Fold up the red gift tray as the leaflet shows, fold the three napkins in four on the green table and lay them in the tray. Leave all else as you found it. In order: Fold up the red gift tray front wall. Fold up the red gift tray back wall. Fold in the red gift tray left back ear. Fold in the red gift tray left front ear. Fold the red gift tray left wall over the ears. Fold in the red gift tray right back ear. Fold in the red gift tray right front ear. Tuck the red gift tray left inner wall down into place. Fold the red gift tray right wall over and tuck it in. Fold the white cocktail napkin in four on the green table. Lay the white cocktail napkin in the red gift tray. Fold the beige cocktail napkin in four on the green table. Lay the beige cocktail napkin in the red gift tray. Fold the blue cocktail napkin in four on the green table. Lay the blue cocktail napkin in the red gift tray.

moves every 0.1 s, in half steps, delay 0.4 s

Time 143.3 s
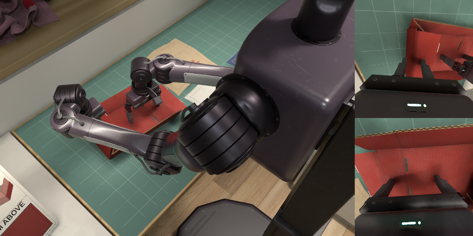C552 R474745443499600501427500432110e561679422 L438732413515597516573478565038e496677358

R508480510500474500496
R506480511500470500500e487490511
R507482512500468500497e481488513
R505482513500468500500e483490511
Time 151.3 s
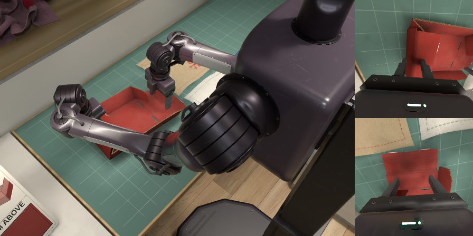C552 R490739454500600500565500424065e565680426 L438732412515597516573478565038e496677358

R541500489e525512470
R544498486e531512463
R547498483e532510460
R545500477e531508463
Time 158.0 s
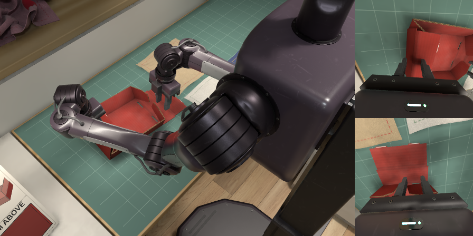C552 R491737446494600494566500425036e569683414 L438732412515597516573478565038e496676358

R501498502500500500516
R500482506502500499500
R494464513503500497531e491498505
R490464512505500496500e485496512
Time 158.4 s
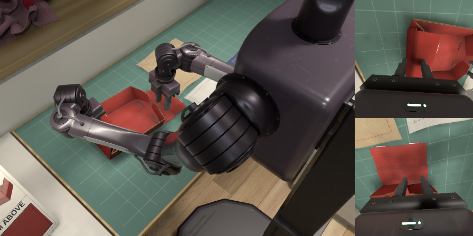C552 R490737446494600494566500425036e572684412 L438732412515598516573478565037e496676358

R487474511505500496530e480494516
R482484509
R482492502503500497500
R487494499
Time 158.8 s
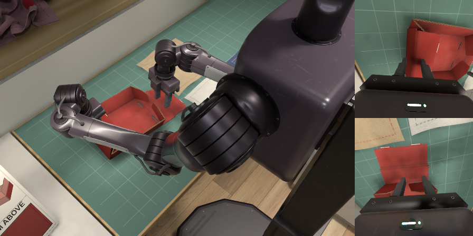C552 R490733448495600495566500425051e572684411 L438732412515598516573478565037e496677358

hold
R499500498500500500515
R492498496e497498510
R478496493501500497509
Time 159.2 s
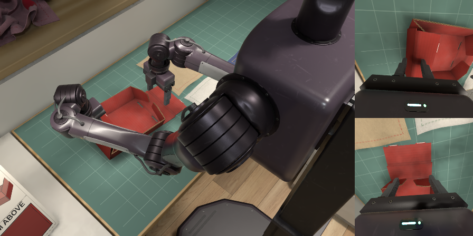C552 R486729450497600498566500425081e569683414 L438732412515598516573478565037e496677358

R476496492503500497500
R478498491
R487500494502500499500
hold
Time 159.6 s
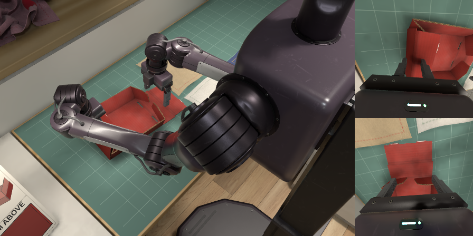C552 R485729450498600498566500425096e568683415 L438732412515598516573478565037e496677358

hold
hold
hold
R499502498500502500500
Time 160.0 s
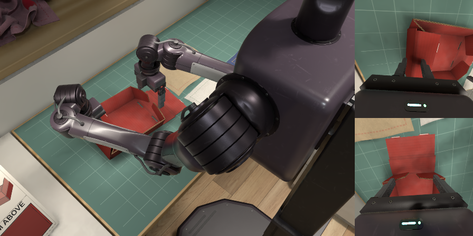C552 R480728448500600500566500425104e565681418 L438732412515598516573478565038e496677358

R497504497
R495504498
hold
R499502498
R499504498
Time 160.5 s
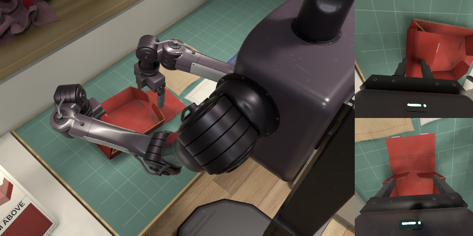C552 R480729448500600500565500424104e565681418 L438732412515598516573478565037e496677358

R500506500
R500506500
R502506499
R502500499
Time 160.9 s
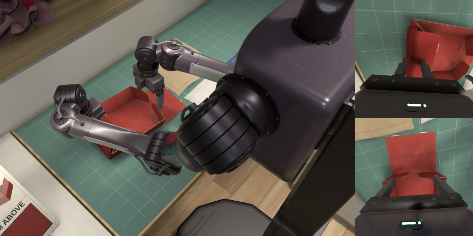C552 R479730448500600500565500424104e564681418 L438732412515598516573478565037e496677358

R501498497
hold
hold
hold
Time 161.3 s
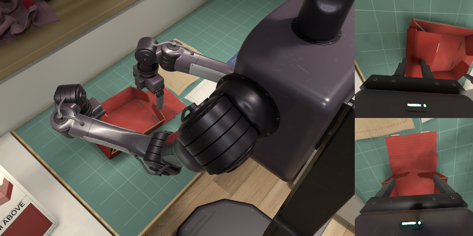C552 R479730448499600500565500424104e564681418 L438732412515598516573478565037e496677358

hold
R500500500
R500504500
R502506499
R502508499499500498500
L507518489
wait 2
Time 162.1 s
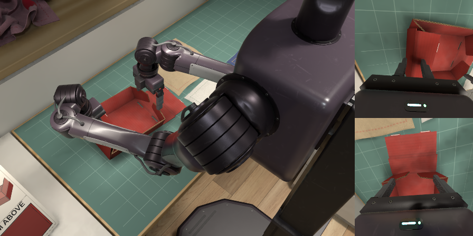C552 R479730448499600500565500424104e564681418 L438732412515598516573478565037e496677358

hold
L507518489497502499500
L507516489499502496500
L505516490500502494500
L505514490500502494500
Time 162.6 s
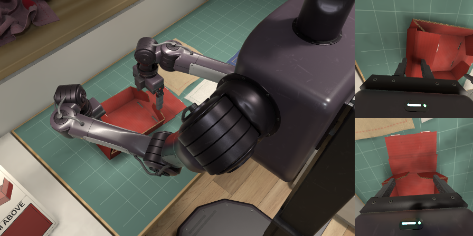C552 R479730448500600500565500424103e564681419 L438732412515598516573478565038e496677358

L505512490502502493500
L505510490501504491500
L503508490501504491500
L503508490502504493500
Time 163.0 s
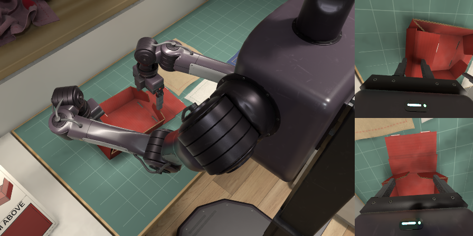C552 R479730448500600500565500424103e564681419 L438732412519596519572473564037e495675360

L503506490502502493500
L503504490504502492500
L504504492502502495500
L504504494500502496500
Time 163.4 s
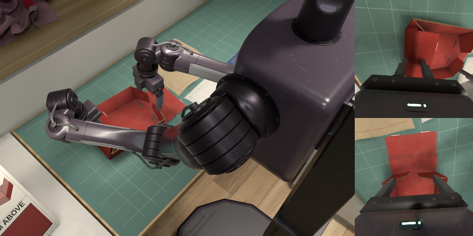C552 R479730448500600500565500424103e564681419 L438733412526594523571466562037e494674362

L502502495
L502502495
hold
hold
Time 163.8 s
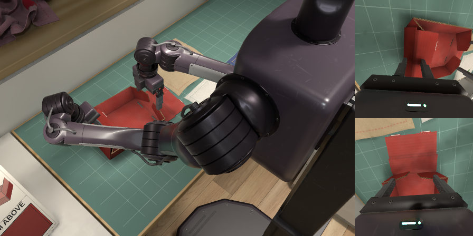C552 R479730448500600500565500424103e564681419 L438733412530592525569461560037e493672363

R503506497498500501497
hold
R504508499499500498491
hold
R504504499500500500500
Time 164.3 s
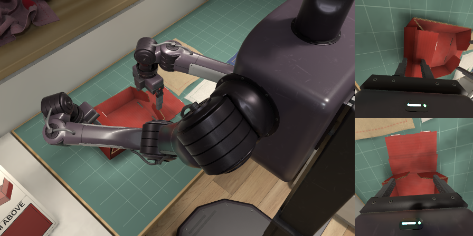C552 R479730448500600500565500424103e564681419 L438733412531592525569460560037e493672364

hold
R504504499500500500495
R504506499
R504506499500500500494
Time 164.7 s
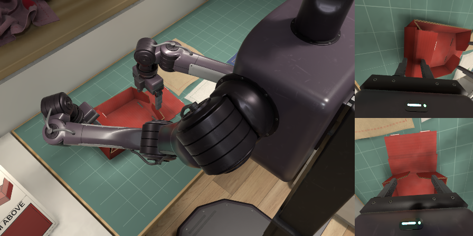C552 R479731448500600500565500424094e564681419 L437733412531592525569460560037e493672364

R504508499
R504508499500500500495
hold
R506508498500500500496
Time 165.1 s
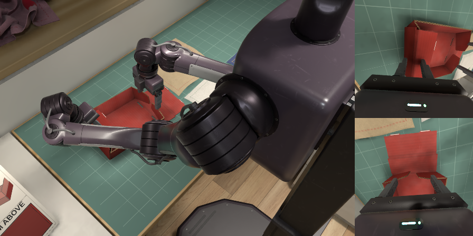C552 R479731448500600500565500424089e564681419 L437733412531592525569460560036e493672364

R506510498
R506508498499500498496
R506510498
R504510499
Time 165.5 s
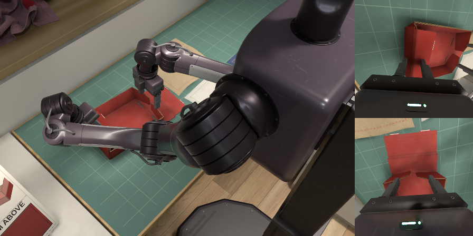C552 R479732448500600500565500424079e564681419 L438733411531592525569460560036e493672364

hold
R503512497
R505514496
hold
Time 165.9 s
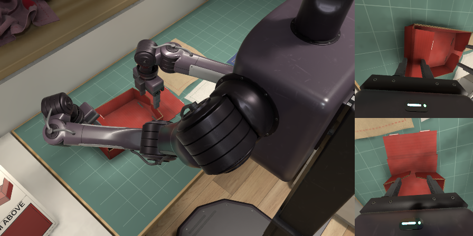C552 R479732448500600500565500424069e564681419 L438733411531592525569460560036e493672364

R506516498
hold
hold
R505516496498498501493
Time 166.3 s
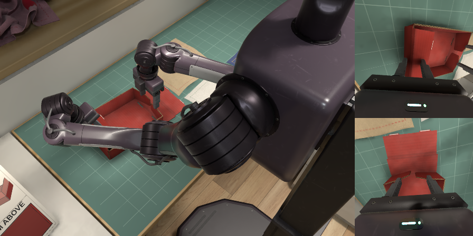C552 R479732448500600500565500424068e564681419 L438733411531592525569460560037e493672364

hold
hold
hold
hold
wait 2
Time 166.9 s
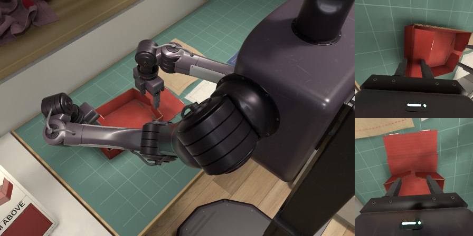C552 R479732448499600500565500424068e565681419 L438733411531592525569460560037e492672363

hold
hold
hold
hold
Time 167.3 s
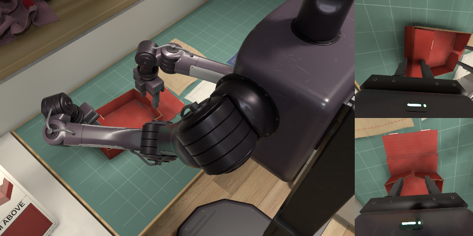C552 R479733448500600500565500424059e565681419 L438733411531592525569460560037e493672364

L503500501499500503500
L503502501498500505500
L503504501495500508500
L504506501495500508500
L504506501495500508500
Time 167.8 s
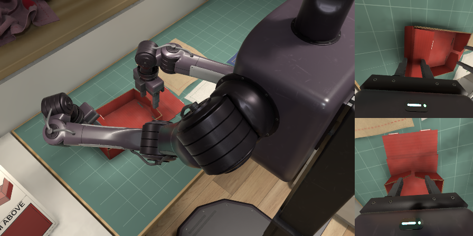C552 R479733448500600500565500424059e565681419 L438733411531592524570461560037e493672364

L504506501495500508500
L504508501495500508500
L502508499495500508500
L502508499495500508500
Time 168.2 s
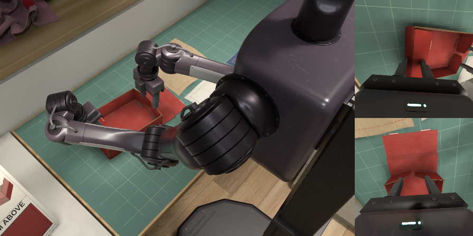C552 R479733448500600500565500424059e565681419 L438734412525595521572468562037e494674360

L502508499492500507500
L502508499492500507500
L502508499494500507500
L501508497496500506500
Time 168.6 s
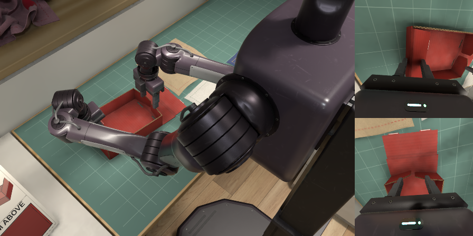C552 R479733448500600500565500424059e565681419 L438736412519597517573474563037e494676358

hold
L502502499499500503500
hold
hold
